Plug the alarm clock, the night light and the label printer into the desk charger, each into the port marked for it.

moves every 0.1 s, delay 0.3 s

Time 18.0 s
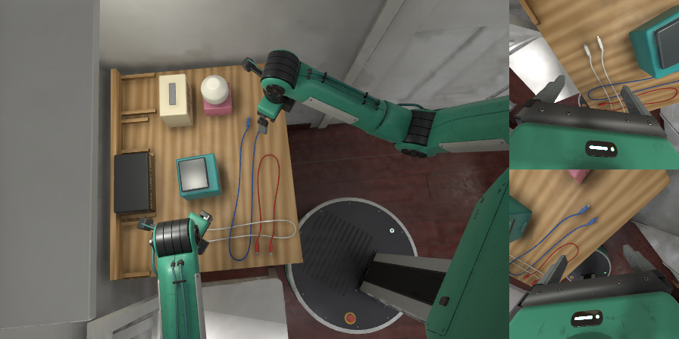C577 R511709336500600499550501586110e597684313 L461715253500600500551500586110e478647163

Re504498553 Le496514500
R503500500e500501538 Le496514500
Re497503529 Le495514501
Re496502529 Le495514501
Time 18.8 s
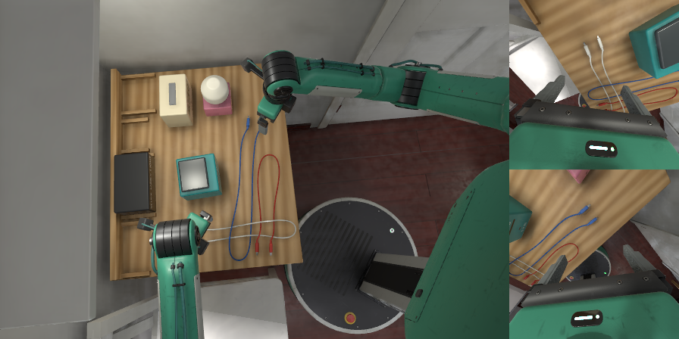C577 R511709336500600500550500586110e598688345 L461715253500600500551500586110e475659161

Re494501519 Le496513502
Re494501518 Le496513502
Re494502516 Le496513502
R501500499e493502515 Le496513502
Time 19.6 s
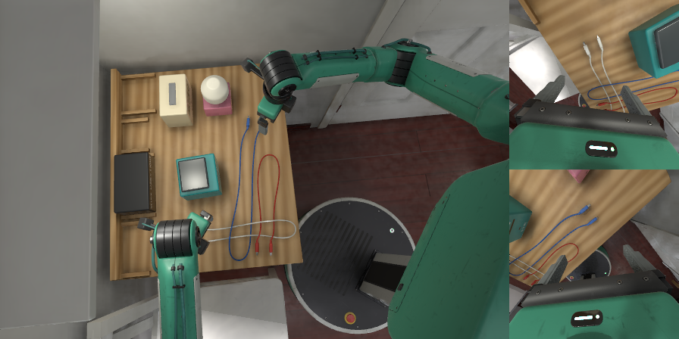C577 R511709336500600500550500586110e594690362 L461715253500600500551500586110e471670161

Re493502511 Le496514503
Re493502510 L501499499e496513504
R501500500e494503509 Le496513504
Re494504508 Le496513504
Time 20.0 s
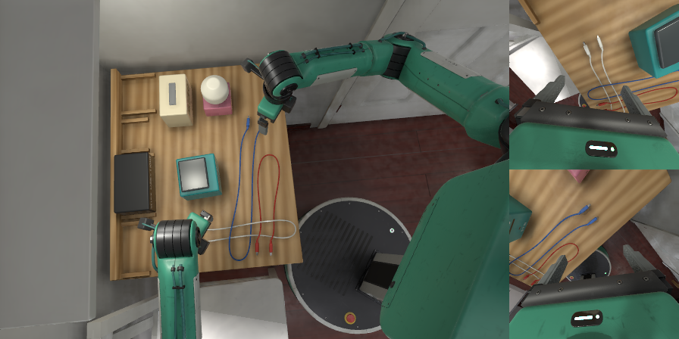C577 R511709336500600500550501586110e592690368 L461715253500600500551500586110e470676162

Re494503507 Le496512504
Re494502507 Le496511504
Re495501506 Le497509504
Re496501504 L501500500e498508504
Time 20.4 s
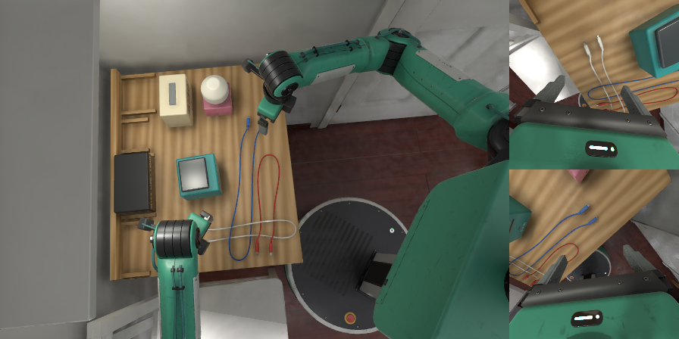C577 R511709336500600500550501587110e589692372 L461715253500600500551500586110e468682163

Re497500504 Le498507503
Re497501503 Le498507503
Re497501503 Le498506503
Re497501502 Le498505503
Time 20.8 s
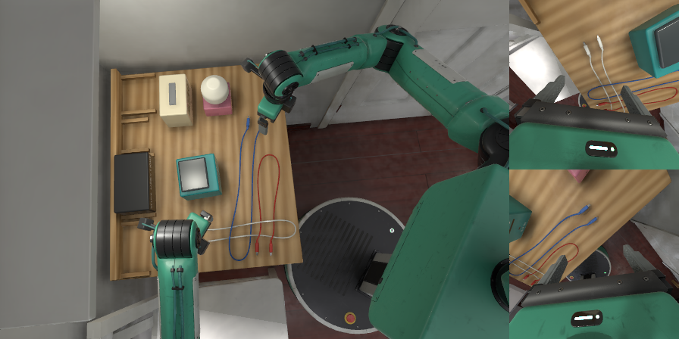C577 R511709336500600500550501587110e588692374 L461715253500600500551500586110e467686164

R501500500
Re498501501 Le499504502
hold
hold
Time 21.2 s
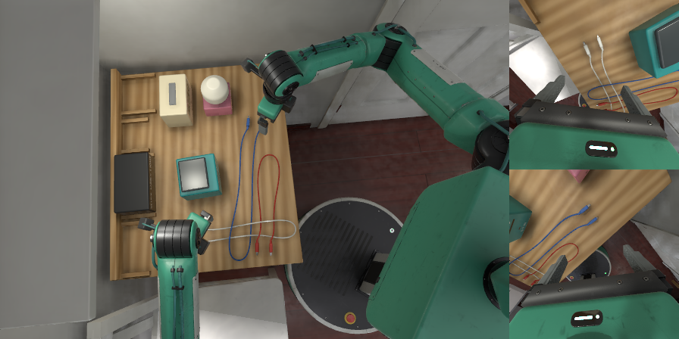C577 R511709336500600500550501587110e587692376 L461716253500600500551500586110e466688165

hold
hold
hold
hold
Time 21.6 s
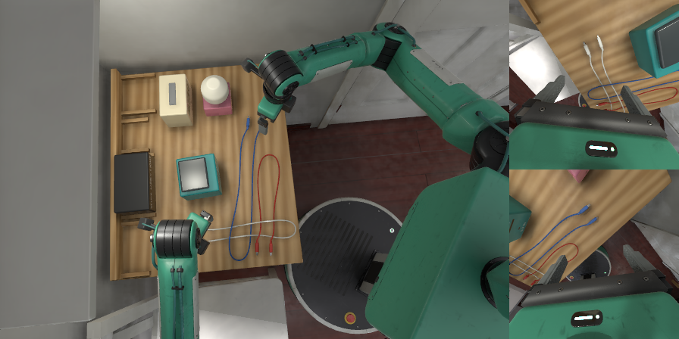C577 R511709336500600499550501587110e587693376 L461716253500600500551500586110e465689165

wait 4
L498503500502497499460e499498496
L495506501505494499460e499495490
L491509502508490498460e502499487
L489510504510488498460
L488512504510486498460
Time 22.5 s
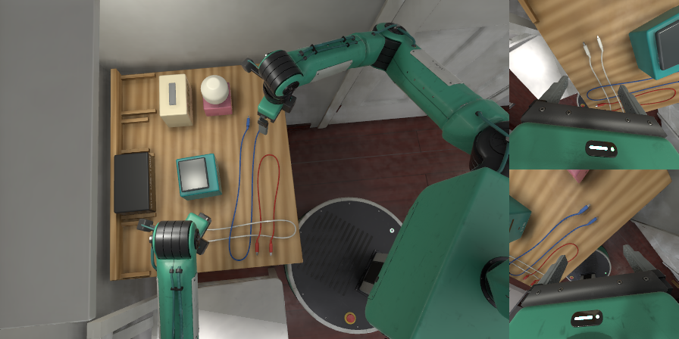C577 R511709336500600499550501586110e587693376 L460717253501600502548498588087e465689164

L487513504511486498477
L486513504511486497500
L487512504511487497500
L487512504511486498500e510516490
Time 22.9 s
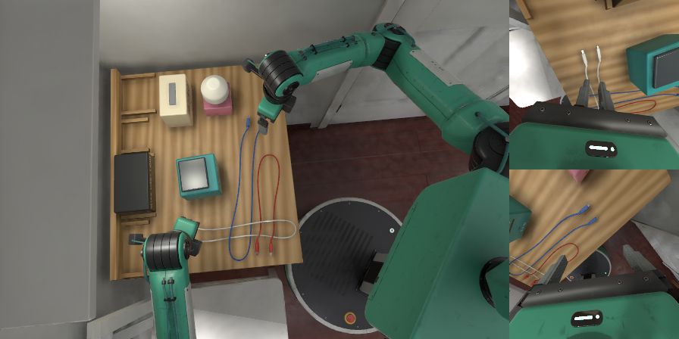C577 R511709336500600499550501587110e586693376 L455722255502599516531484594014e467690158

L487512504510486498500e511517491
L488512504510487498500
L489511504509488498500
L493514502506492499500
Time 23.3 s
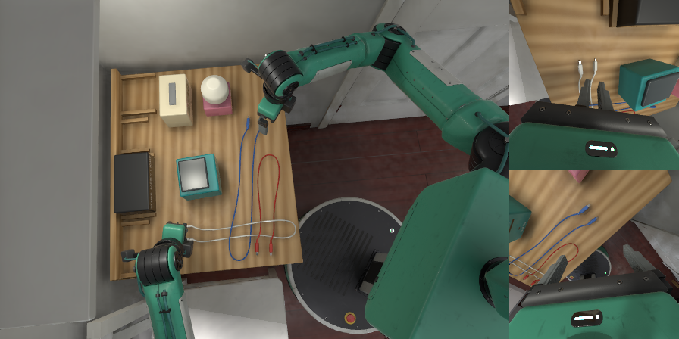C577 R511709336500600499550501587110e586693376 L449727256501595532511469594014e471695153

L497515501503496499500
L499510500
hold
hold
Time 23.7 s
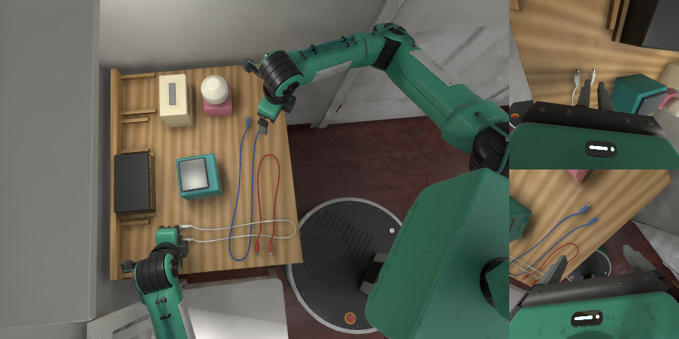C577 R511709336500600499550501587110e586693376 L445733258498591541497459591014e475700149

hold
L501499500
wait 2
L502500500
L503502501
L503503502
L503504502
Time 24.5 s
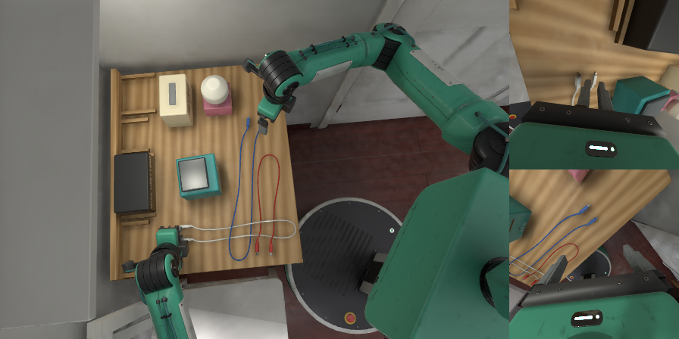C577 R511709336500600499550501587110e586693376 L444735258499591542496458591014e476702149

L503504501
L504504501
L504503502
L503504502
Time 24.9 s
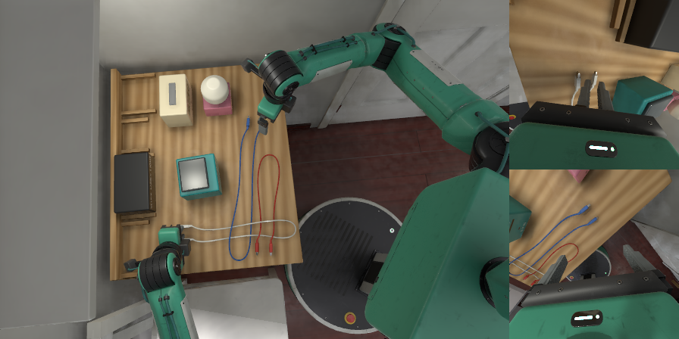C577 R511709336500600499550501587110e586693376 L445737259499591542496458591014e476702149

L503504502
L503504501
L503504501
L502504501
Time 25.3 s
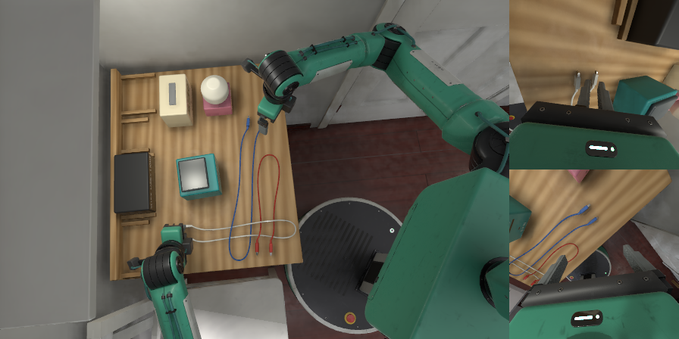C577 R511709336500600499550501587110e586693376 L446739259499591542496458591014e477703150

L502504502
L501504502
L501504502
L501504502
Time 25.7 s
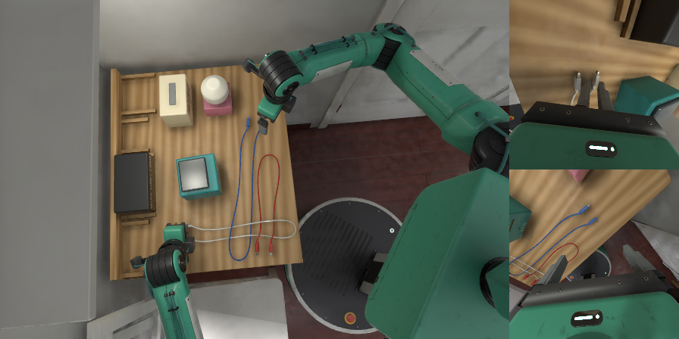C577 R511709336500600499550501587110e586693376 L447741260499591542496458591014e477704150

L502504502
L501504501
L501499500
L501499499
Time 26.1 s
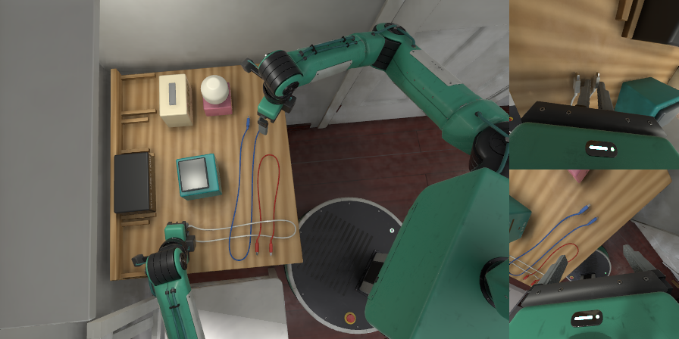C577 R511709336500600499550501587110e586693376 L447743261499591542496458591014e477705151

hold
hold
hold
hold
